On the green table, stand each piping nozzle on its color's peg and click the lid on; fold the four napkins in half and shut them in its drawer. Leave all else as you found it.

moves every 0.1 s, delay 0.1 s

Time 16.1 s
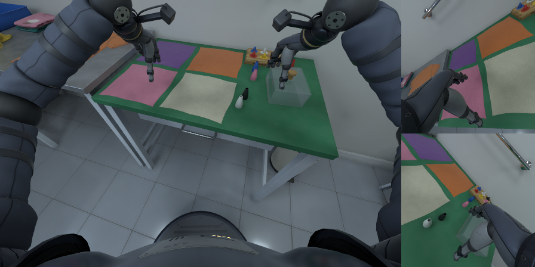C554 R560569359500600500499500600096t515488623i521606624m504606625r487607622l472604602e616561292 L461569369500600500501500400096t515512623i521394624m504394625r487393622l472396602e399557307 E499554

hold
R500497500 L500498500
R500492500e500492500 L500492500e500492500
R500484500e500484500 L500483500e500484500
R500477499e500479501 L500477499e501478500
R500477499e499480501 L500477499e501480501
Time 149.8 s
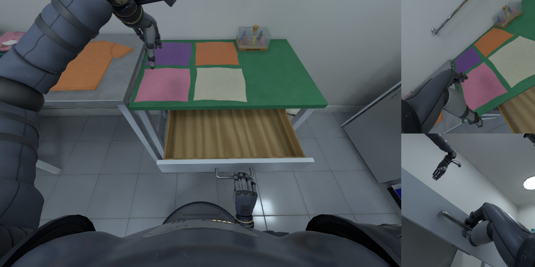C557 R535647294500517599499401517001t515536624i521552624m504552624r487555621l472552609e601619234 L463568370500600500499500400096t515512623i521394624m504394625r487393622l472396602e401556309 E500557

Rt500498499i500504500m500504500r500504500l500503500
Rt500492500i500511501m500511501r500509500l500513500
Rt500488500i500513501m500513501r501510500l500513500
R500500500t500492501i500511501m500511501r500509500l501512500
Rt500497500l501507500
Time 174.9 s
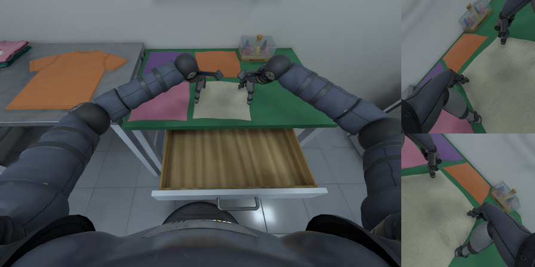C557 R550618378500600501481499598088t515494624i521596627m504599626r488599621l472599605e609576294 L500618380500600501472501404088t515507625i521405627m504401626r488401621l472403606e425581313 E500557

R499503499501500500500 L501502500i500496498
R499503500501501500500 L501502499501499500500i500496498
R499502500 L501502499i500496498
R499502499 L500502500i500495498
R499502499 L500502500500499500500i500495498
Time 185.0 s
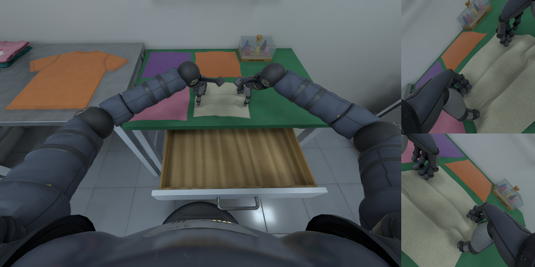C557 R549623378500600501483499599063t515508624i521587625m504587625r488587622l473583611e608579294 L501623381500600503473503404049t514496624i521429625m504435626r488442622l472438609e427584313 E500557

Rt501508500 Lt504452488i499523493m500513495r500498500l500501500
Rt501507501m500500501 L500506503t505454487i499520493m500513496r500504500l500505500
Lt504472489i500516495m501512497r500509500l500509500
L500503501i500514496m501511498r500510500l500509500
Rt501508500 L499505500t502480491i499516495m501512498r500509500l500508500
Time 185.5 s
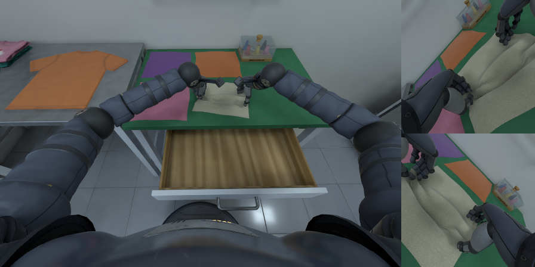C557 R549623378500600501483499599064t515508625i521587625m504587625r488587622l474583611e608579294 L501624380500600502474502404000t517460619i520446621m504449622r488442622l472441610e427584312 E500557

Lt502478489i498518493m500511497r500507500l501507500
Rt501507500 Lt503476488i499520492m501512496
L499507500t503474487i501521492m500511496
Lt502473486i498521491
L500507499t502471486i497523491
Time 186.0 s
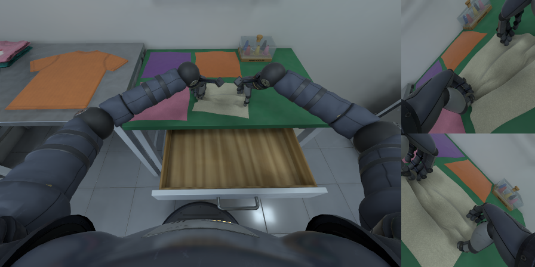C557 R549623378500600501483499599064t515508625i521587625m504587626r488587622l474583611e608579294 L501624381500600503474503404000t518461621i522449624m504457623r488453622l473451610e427584312 E500557

Rt501506500 L500507499t502470485i497523490
L500507499t502469484
L500506500t503468483i497524487
hold
Rt501506499
Rt501505499
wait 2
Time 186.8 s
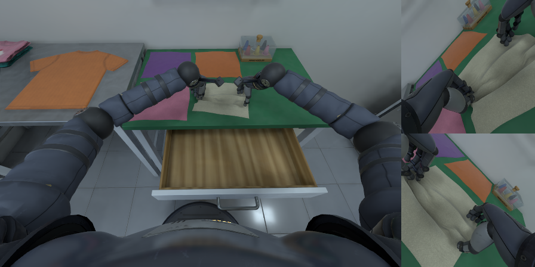C557 R549623378500600502483498599064t515507624i521587625m504587626r488587622l474583611e608579294 L501623381500600503474503404000t518462622i521450625m504458623r488453622l473451610e426584312 E500557

hold
L500505500
hold
R500505501t501505501m500499499 L500506500
hold
hold
Rm500501500l499503499
hold
hold
L500505500
hold
L500506500
Rt501504500
hold
hold
L500505500
hold
L500506500
hold
Rt502503500
Rt502503501
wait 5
Rt502503500
hold
hold
hold
hold
Rt502502499
hold
hold
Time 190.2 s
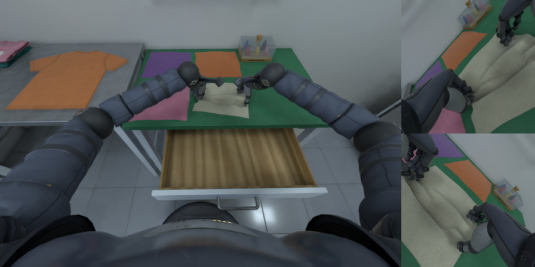C557 R549623378500600501483499599065t515507624i521587625m504587625r488587622l474583611e608579294 L501623381500600503474503404000t518462622i521450625m504458623r488453622l473451610e426584312 E500557

hold
Rt502502501
hold
hold
R500505501
hold
R500505501
hold
Rt501503501
R500504501
hold
hold
hold
hold
Rt501503500
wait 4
Rt501503499
hold
hold
hold
R500504501
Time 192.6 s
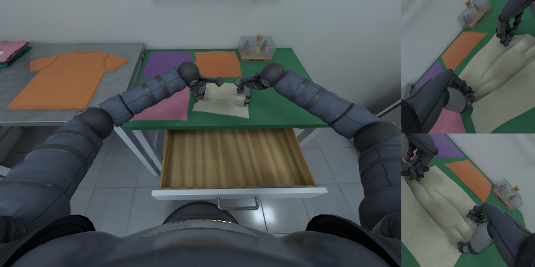C557 R549623378500600501483499599065t515507624i521587625m504587625r488587622l474583611e608579294 L501623381500600503474503404000t518462622i521450625m504458623r488453622l473451610e426584312 E500557

Rt501503501
hold
hold
R500505501
hold
hold
hold
hold
R500504501
hold
hold
Rt502503500
R500505501
hold
hold
Rt502503501
R500504501
hold
hold
R500505501t502503500
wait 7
Rt501506500i500495500m500495501r500495500l499503498
Rt500505500l499503498
Ri500495500m500495500r500495500l499503498
Ri500495500m500495500r500495500l499503498
Ri500495500m500495500r500495500l499503498
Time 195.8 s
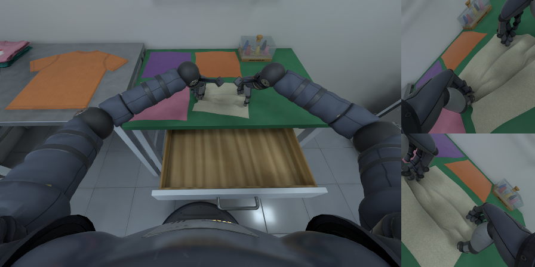C557 R549623378500600501483499599060t515507624i521582625m504582626r488582622l474583611e608579294 L501623381500600503474503404000t518462622i521450625m504458623r488453622l473451610e426584312 E500557

Ri500495500m500495500r500495500l499503498
Rt501501500i500495500m500495500r500495500l499508498
Ri500495500m500495500r500495500
Ri500495500m500495500r500495500
Ri500495500m500495500r500495500
